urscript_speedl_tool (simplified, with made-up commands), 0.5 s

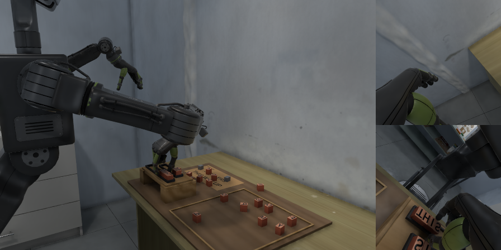R -92 367 981, -13 98 12, -85 -5 -52, 18, tips 15 24 124, 15 70 125, 7 44 68, -10 41 60, -22 40 55. L -282 108 1430, -1 100 0, -81 -1 -59, 96, tips 15 12 123, 21 -106 124, 4 -106 125, -13 -107 122, -28 -104 102. Base. Camera 462, 0 20 98, 100 1 0

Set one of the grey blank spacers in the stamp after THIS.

right: speedl(in_tool([-0.003, 0.001, -0.018, 0.00, 0.00, 0.00]), a=5)
right: rq_move(207)
right: set_thumb([0.000, 0.000, 0.000])
right: set_index([0.000, 0.000, 0.000])
right: set_middle([0.001, -0.002, 0.005])
right: set_ring([0.000, 0.001, 0.009])
right: set_little([0.002, -0.001, 0.009])
left: speedl(in_tool([0.000, 0.000, 0.000, 0.00, 0.00, 0.00]), a=5)
left: rq_move(0)
left: set_thumb([0.000, 0.000, 0.000])
left: set_index([0.000, 0.000, 0.000])
left: set_middle([0.000, 0.000, 0.000])
left: set_ring([0.000, 0.000, 0.000])
left: set_little([0.000, 0.000, 0.000])
set_base([0.000, 0.000, 0.000])
